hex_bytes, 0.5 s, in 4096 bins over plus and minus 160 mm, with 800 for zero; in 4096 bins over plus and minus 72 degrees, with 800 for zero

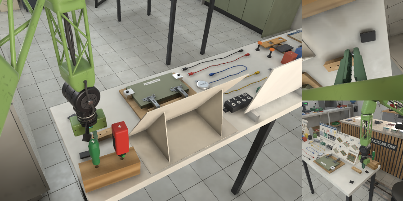R -184 739 598, 4 100 2, -92 5 -39, 8. Base. Camera 776, 2 66 75, 100 -3 0

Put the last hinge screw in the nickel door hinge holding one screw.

6E891D7997F27B3420FFF800800800
